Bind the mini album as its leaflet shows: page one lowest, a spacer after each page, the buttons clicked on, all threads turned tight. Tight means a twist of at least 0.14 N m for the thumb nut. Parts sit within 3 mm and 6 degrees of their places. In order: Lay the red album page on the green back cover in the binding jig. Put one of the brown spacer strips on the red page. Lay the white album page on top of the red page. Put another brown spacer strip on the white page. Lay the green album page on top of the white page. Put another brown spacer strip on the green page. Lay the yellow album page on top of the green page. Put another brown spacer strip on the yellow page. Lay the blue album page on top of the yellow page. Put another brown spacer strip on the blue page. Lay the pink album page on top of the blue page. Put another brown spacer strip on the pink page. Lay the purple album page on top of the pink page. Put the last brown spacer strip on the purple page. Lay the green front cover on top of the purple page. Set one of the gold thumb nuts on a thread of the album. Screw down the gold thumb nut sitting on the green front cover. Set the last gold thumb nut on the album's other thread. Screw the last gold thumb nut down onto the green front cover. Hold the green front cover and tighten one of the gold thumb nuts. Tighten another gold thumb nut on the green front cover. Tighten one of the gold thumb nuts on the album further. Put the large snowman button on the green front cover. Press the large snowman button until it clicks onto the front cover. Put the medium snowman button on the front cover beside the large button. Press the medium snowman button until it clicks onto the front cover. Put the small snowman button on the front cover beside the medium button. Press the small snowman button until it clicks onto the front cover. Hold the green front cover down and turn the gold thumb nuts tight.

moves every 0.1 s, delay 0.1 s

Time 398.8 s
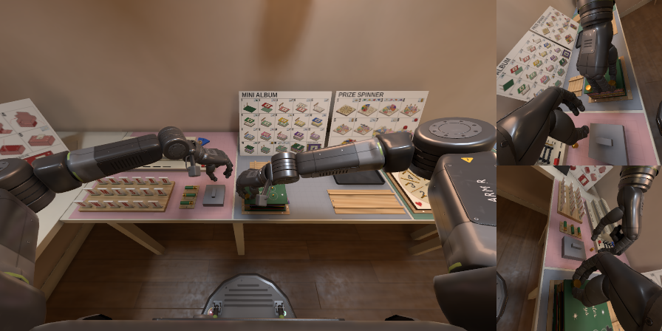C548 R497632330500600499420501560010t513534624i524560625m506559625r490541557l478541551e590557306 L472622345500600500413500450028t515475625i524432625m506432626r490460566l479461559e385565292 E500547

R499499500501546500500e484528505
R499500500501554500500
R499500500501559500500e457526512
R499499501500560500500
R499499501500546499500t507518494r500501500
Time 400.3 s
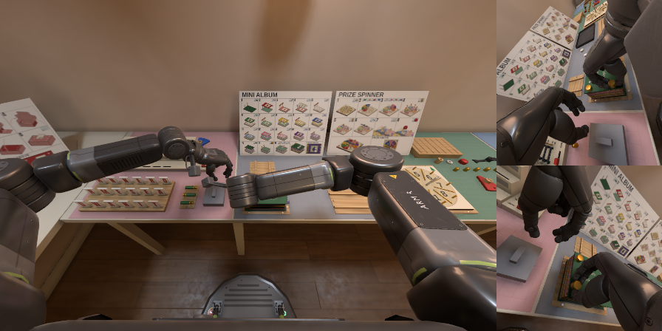C548 R497632330500600501524499597015t512530625i523561625m506560625r490543556l478542551e569574311 L472622345500600500413500450026t515474625i524433625m506433626r490460566l479461559e386565292 E500547

R502484499t502496499i500505500m500505500r500500503l501498502
R503481499500497500500t503497499r500499504l500499503
R511486503499483500500r500498507l501498506
R520494507499468500500m501501500l500500504e549482489
R525497508500461500500r500501503l500500502e558482482
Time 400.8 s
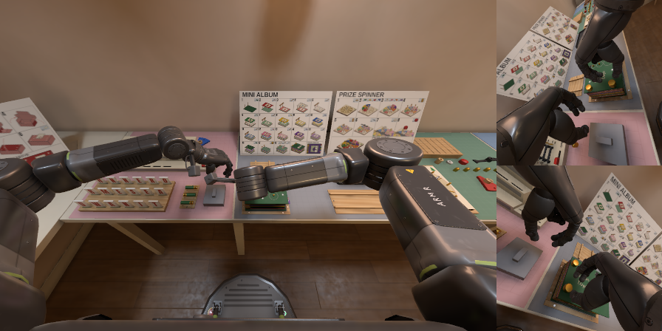C548 R501625332500600500499500600024t515527624i523566625m506566625r490541563l478540556e581566310 L472622345500600500413500450026t515474625i524433625m506433626r490460566l479461559e386565292 E500547

R526498508500460500500r500500502l500500502e555482478
R525498508500460500500r500500502e551483475
R523498509500461501500e541481476 L502499498500499500500
R521498508499465501500l501500501e529479481 L512500492500496500500
R519498507499468500500r500499501e519477487 L522502485500493500500
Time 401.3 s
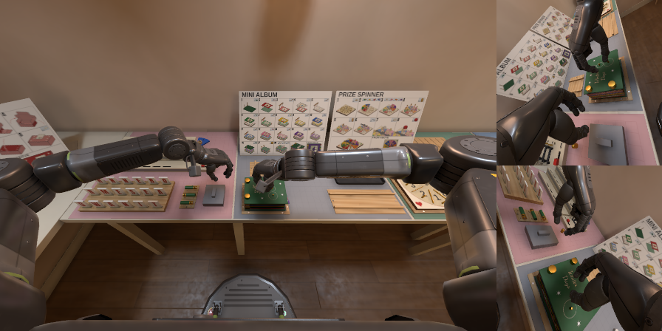C548 R512624336501600500437500578024t515527624i523566625m507566625r490541565l478540558e601558300 L473622345500600500414500449026t515474625i524433625m506433626r490460566l479461559e386565292 E500547

R518498506500471501500l501500501e512479491 L527502482500492500500
R517498507500473501500l500499501e507487494 L526501483500492500500
R516497507500474500500 L525501484500493500500
R515497507500473500500e506515495 L525501484500493500500
R517499506500471500500e505531495 L527502482500491501500
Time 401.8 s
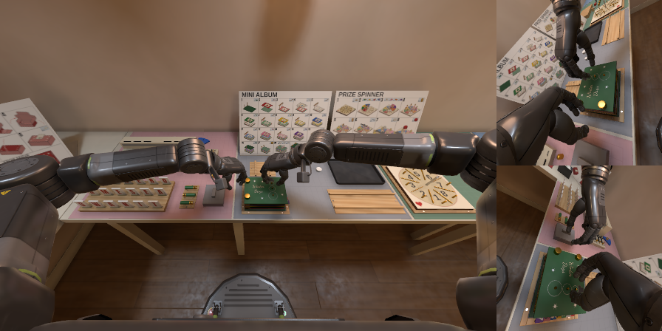C548 R522623341500600500405500531024t515527624i523566625m507566625r490540566l478539559e608553295 L488624335500600500423500436026t515474625i524433625m506433626r490460566l479461559e394569298 E500547

R518499506500469500500e500533498 L530502481500491501500
R512498503500477501500 L521506486500494500500
R504498500 L508512494
L500515498
L498515498
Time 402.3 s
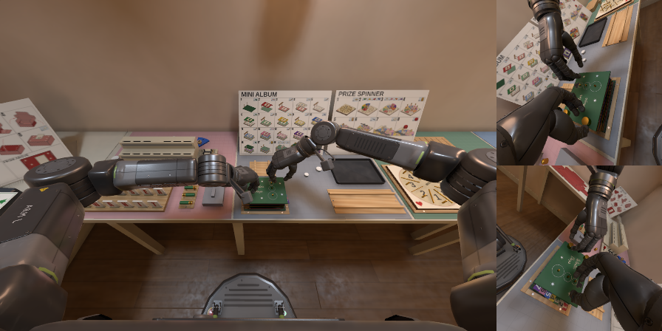C548 R527623342499600500400499500024t515527624i523566625m507566625r490540566l478539559e607561294 L497628330500600500429499429026t515474625i524433625m506433626r490460566l479461559e401575301 E500547

L498510499
hold
hold
L500499499
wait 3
R499499500 L498499499
hold
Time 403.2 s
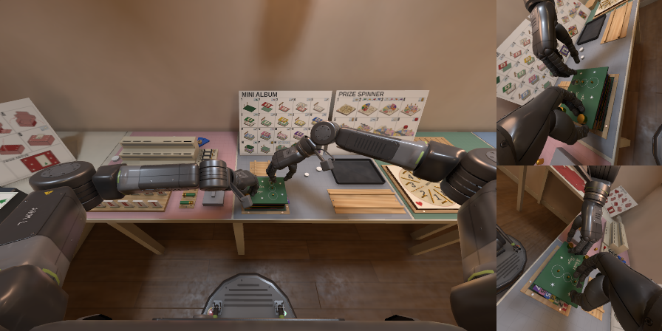C548 R527623342500600500400500500024t515527624i523566625m507566625r490540566l478539559e607561294 L497631330500600500429500429026t515474625i524433625m506433626r490460566l479461559e401576301 E500547

R499499499
hold
hold
R500507499t500503500i500495500m500496500
R500514499m500495500
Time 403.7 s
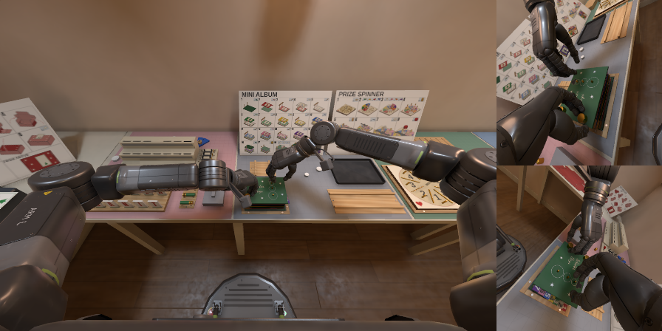C548 R527623343500600500400500500024t515527624i523566626m507566625r490540566l478539559e607561295 L496631330500600500429500430026t515474625i524433625m506433626r490460566l479461559e401576301 E500547

R500517499t500503500i500494500
R500516499t500503501i500495500m500495500
R499512499t500503501i500497500
R499507499t500504500
R500504499t500502500i500499500
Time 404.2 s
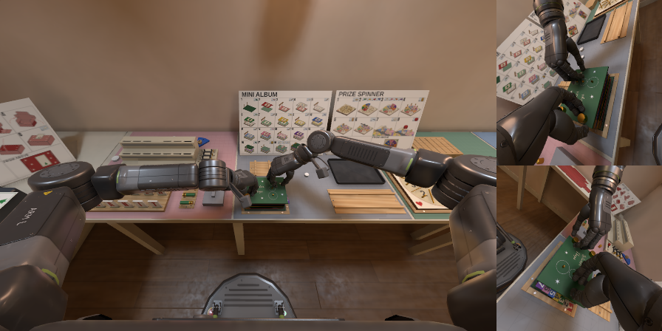C548 R527631342500600500400500500012t515532625i524559626m507559625r490540566l478539559e606566295 L496631330500600500429500429026t515474625i524433625m506433626r490460566l479461559e401576301 E500547

R500504499t500507498i500496499m499497499r500500499l501500499
Rt501511497i499494498m499495498r500500497l501500497 L500499499
Ri499495498
R499503498t499500501i500503501m500503501r500500501l500500501
Rt499495502l500500502
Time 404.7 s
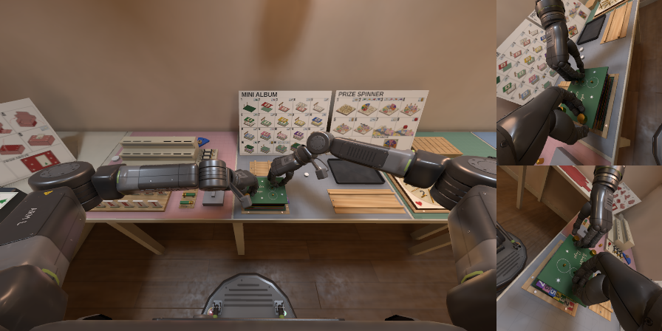C548 R527632343500600500400500500000t516541622i523553624m506554623r490540563l479539557e606566295 L496631330500600500429500429026t515474625i524433625m506433626r490460566l479461559e401576301 E500547

R499502498t499493503i501506502 Lt500497500i500503500m500503500
Rt499493502i501506501l500500501 Lt500494500i500505500m500505500
Rt499493501 Li500505500m500505500
Rt498492501i501504501 Lt500495500i499505500m500506500
Rt498492502m501501501 Lt500495500i499505500m500505500
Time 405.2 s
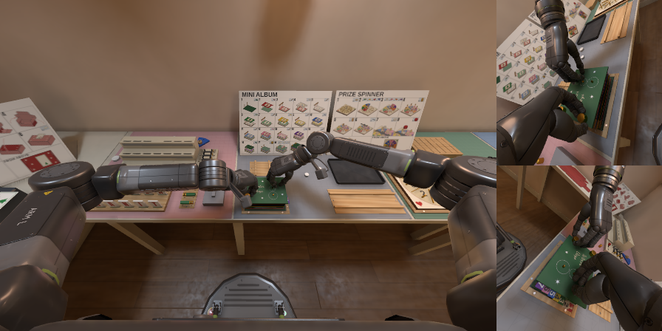C548 R526632343499600500400499500005t516538624i523558625m506558625r490540566l478539559e606566295 L496631330500600500429500429016t515468625i524437626m506438626r490460566l479461559e401576301 E500547

Rt498493502 Lt501490497i499505499m500505498r500500499l500500499
Rt499493502i501503501 Lt502480492i498510496m500509495r500500497l500500497
Lt503476490i498511495m500511494
L500498499500502500500t502481492i498510496m500509495r500500497
Rt498493501m500501500 L499498499500516500500t502478492i498513496m499512495r500500497l501499498e495487501
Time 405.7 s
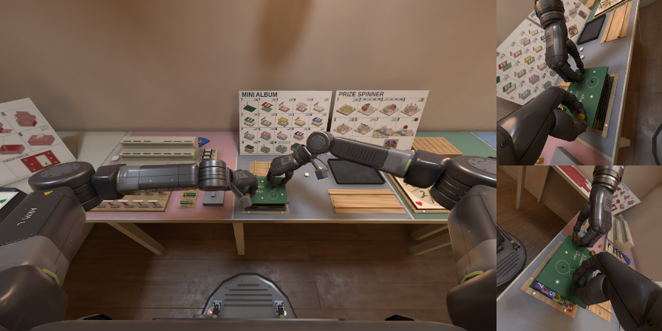C548 R526632343499600500400499500008t515536624i524559625m507558626r490540566l478539559e606566295 L496631330500600500429500430010t515465624i524439625m507440625r490460563l479461557e401576301 E500547

L499498499500531500500t502476490i498514495m499513494l501499498
L499498499500536499500t503474489i498516494m499514493r500500497l501499498
Ri500501501 L500498498500536499500i497516494r500500497l500500498e502479506
Rt499494501 L500498498500535499500t502476490i497515495l500500498
L500498498500535499500t501477491i497514495m500513494r500499497l500500498
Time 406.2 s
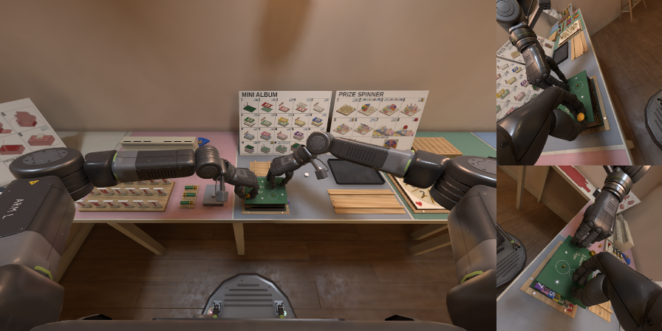C548 R526632343499600500400499500011t514533625i524559626m507559625r490540566l478539559e606566295 L496632330500600500401500484009t516464624i524439625m506440625r490460559l479460553e400567303 E500547

Ri500501500 L500497498500537500500t501478491l500499498
Rt500497501 L500498498500538500500t501480491i497513495m500512494
Rt500498501m499500500 L499498497500539500500t501482493i497512496m499511495r499499499
Rt500498501 L499497497500540500500t501483493i497511496m499510495l500499499e528505511
Rt500498501 L498497497499540500500t501483494m499511495r499499499
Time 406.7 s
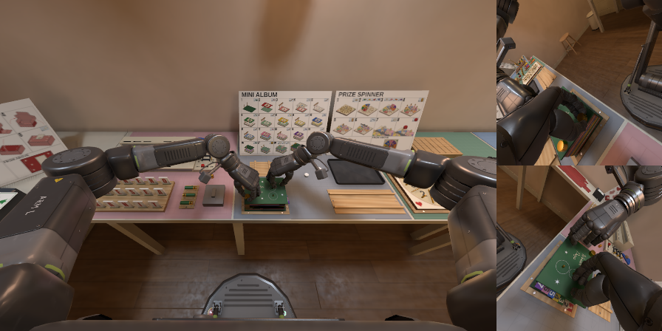C548 R526632343499600500400499500011t514533625i524560626m506559625r490540566l478539559e606566295 L496632330500600501411499546010t515464624i525439625m506440626r490458557l479459551e408571306 E500547

Rt500498501i500499500 L498497498499539500500r500499499
Rt500499501 L498497497499529500500
Ri499499499 L498497497500514500500e512496505
Ri499498499 Lt502481493r500499500
Rt500498500
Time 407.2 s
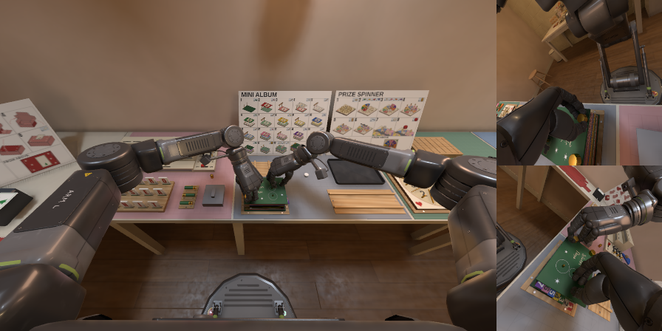C548 R526632343500600500400500500009t515535625i524559625m506559625r490540566l478539559e605566294 L496632330501600501443500582010t515465624i524440625m505441625r490457556l478458551e421571311 E500547

L497498498499500501500t501482494i498509497m500508496
Lt501491497i499504498m500504498
Rt500499500 L497498498500499501500t500501500i501500500m501500500r500501500
Li500499500m500499500
L497498498500498501500t500502500i500498500m500499500
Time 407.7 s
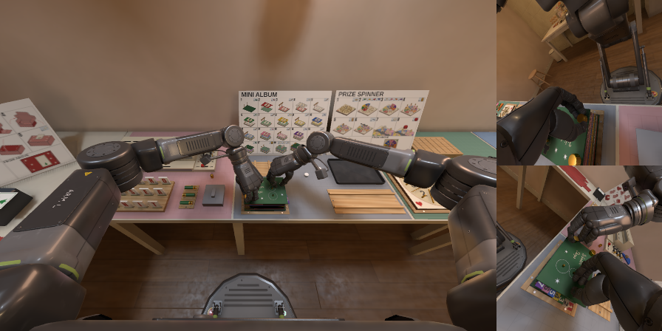C548 R526632343500600500400500500009t515534625i523558625m506559625r490540566l478539559e606566295 L496632330501600500442500581013t515467624i525439625m505439626r490457556l478458551e421571311 E500547

L498499498500484501500t500502500i499497500m500499499
L499500499500462501500t500503500i500496500m500498499
Rt500499500 L498499500500451500500t500506500i500495500m501494499r500501502l500501501e458496485
Rt500500499 L498499500500451499500m501494499r500502506l501502505e463487487
Rt500501500m501500500 L500499499500454499500r500500505l500502504
